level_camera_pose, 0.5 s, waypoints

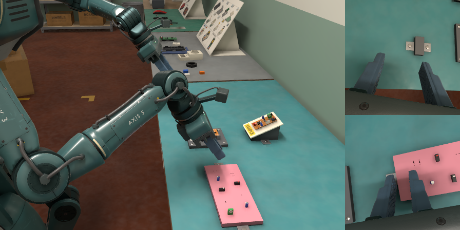R 112 427 633, 56 83 6, 10 1 -99, 20. L -9 360 987, 59 81 -3, -4 -1 -100, 50. Base. Camera 494, 0 46 89, 100 -1 0
R528607408556583506510501401020 L498590497559581497496499400050 B500500500

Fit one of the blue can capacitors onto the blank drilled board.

R528610397556583506510500401020
